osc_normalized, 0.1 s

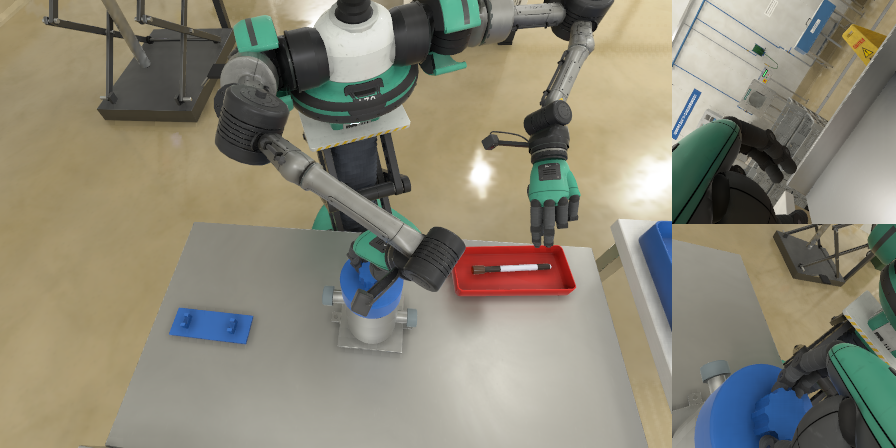R 505 -113 265, 1 -1 -100, -93 -36 -1, 35, tips 15 22 124, 24 71 125, 6 72 124, -10 43 56, -22 42 51. L 516 223 250, 58 0 -82, -68 56 -48, 32, tips 15 -23 125, 24 -70 125, 6 -70 125, -10 -40 66, -22 -39 59. Base. Camera 775 -200 870, -55 8 -83, 26 96 -8

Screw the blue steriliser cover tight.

[0.000, -0.002, -0.002, -0.003, 0.002, -0.319, 0.58, -0.002, -0.007, 0.007, 0.000, 0.006, 0.000, 0.000, 0.000, 0.006, 0.000, 0.000, 0.000, 0.000, 0.000, 0.000, 0.000, 0.000, 0.000, 0.000, 0.000, 0.000, 0.33, 0.000, 0.000, 0.000, 0.000, 0.000, 0.000, 0.000, 0.000, 0.000, 0.000, 0.000, 0.000, 0.000, 0.000, 0.000, 0.000, 0.000, 0.000]
